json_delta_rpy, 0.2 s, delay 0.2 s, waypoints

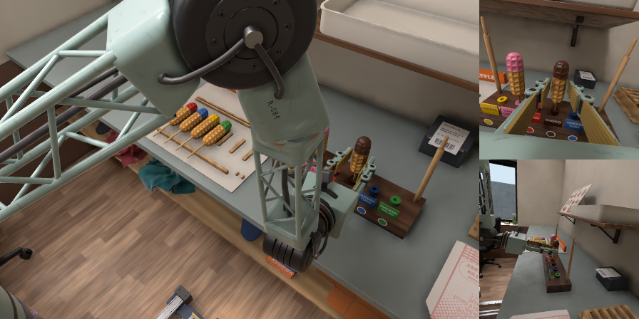R 880 -368 927, 97 8 -23, 9 -100 0, 46. Camera 252 -576 1622, 48 47 -74, 65 -76 -7

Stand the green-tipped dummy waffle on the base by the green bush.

{"arm": {"position": {"x": -10.2, "y": -0.6, "z": 4.0}, "rotation": {"roll": -0.1, "pitch": 0.8, "yaw": -0.2}}}
